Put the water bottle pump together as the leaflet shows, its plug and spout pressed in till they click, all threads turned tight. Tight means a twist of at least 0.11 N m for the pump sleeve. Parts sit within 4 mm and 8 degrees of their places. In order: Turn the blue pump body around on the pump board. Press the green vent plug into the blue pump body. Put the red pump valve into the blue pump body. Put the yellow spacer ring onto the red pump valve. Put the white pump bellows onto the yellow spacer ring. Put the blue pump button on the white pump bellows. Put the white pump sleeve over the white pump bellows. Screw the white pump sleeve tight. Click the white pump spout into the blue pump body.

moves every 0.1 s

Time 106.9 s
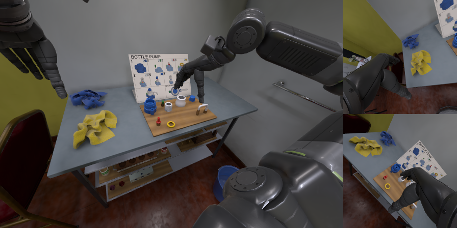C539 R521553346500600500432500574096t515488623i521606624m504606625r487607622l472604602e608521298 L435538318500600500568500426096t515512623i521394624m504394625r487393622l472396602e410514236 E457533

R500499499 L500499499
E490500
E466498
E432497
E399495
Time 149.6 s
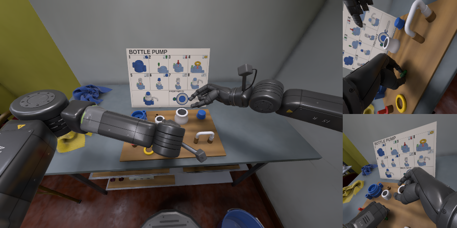C545 R522576341418557496495500600013t515527625i515566626m507544575r490540566l479539560e625546271 L496610320468594513462500407008t516469624i515437626m507455565r490458558l479458552e424555303 E497537

L498495500497499490500i500493500m500499504r500501505l500500503
L495495500495498482500t499505500i500495500m500501506l500502505
L494494501492497475500m500500504r500500504l500501503
L492494502490495469500e448521477
L492495502489495466500m499500502r500500502l500500502e447524471
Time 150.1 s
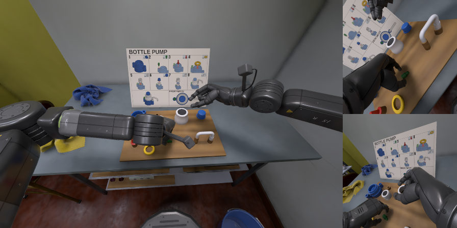C545 R522576340418557496495500600013t515527625i515566626m507544575r490540566l479539560e625546270 L496608320499600502467502406018t515476624i515430626m507455571r490459564l478460556e408561297 E497537

L492497502489495465500e449528465
L494499501489496465500m500500502r500500502e455530462
L494502500490496466500m500500502r500501501l501500501e462529462
L495505500490496469500r500501501e470526465
L496504500493497476500m500501501
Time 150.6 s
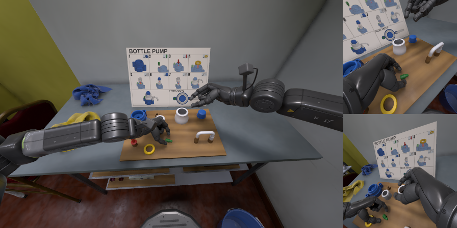C545 R522575340418557496495500600013t515527625i515566626m507544575r490540566l479539560e626546270 L496608320553584487475501403018t515476624i515430626m506456573r490460566l479460559e388573280 E497537

L497502500495498484500m500501501l500501501
L499501499498499491500
hold
hold
hold
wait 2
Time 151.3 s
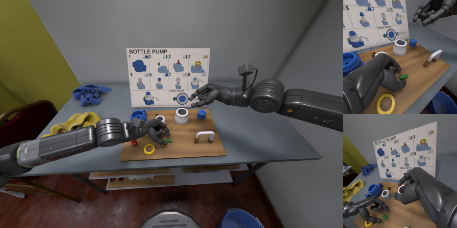C545 R522576340418557496495500600013t515527625i515566626m507544575r490540566l479539560e625546270 L496609321565574485477500403018t515476624i515430626m506457574r490460566l479461560e385577275 E497537

hold
hold
L500499499
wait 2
L500502498499500500500
L500505498
L500506498
L500505499
hold
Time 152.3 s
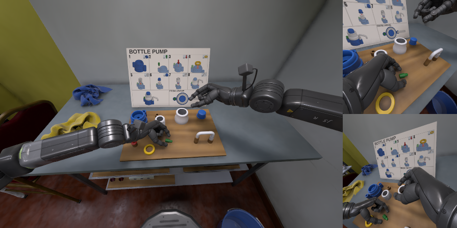C545 R522576340418557496495500600013t515527625i515566626m507544575r490540566l479539560e625546270 L496611320565574484477499403018t515476624i515430626m506457574r490460566l479461560e385578274 E497537

hold
hold
Lt500496501i500506500
hold
Lt500495500i500506500
L500500499t500493500i500506500
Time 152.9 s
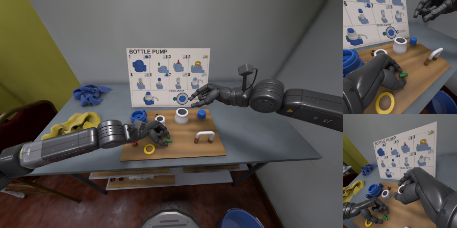C545 R522576340418557496495500600013t515527625i515566626m507544575r490540566l479539560e625546271 L496611320565574484477499403013t515474625i515436626m506457574r490460566l479461560e385579275 E497537

Lt499493499i500506500
Lt499494500i500507500
Lt499493499i501507499
Lt499494499i501508499
Lt500494498i501506498
